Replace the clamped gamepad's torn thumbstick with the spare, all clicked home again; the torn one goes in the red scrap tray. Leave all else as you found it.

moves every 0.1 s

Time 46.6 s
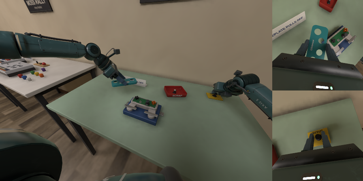C535 R629589373524575562593500464026e614564264 L484568367560578517527499404056e400508304 E518535

hold
hold
hold
R500496500
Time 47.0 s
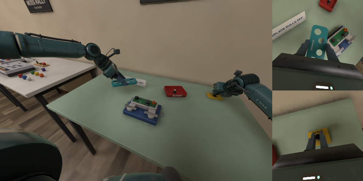C535 R629589373524575562593500464015e614564264 L484568367560578517527499404056e400508304 E518535

R499490500
R497482500500498500500
R493476499500496500500
R487467498500494500500
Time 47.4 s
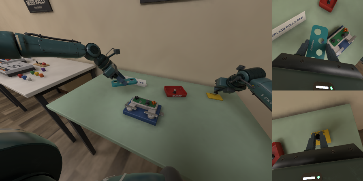C535 R627580372522575563595500468014e615561264 L484568367560578517527499404056e400508304 E518535

R481462497500492500500
R470467495500490501500
R459477493500489501500
R452488491500489500500
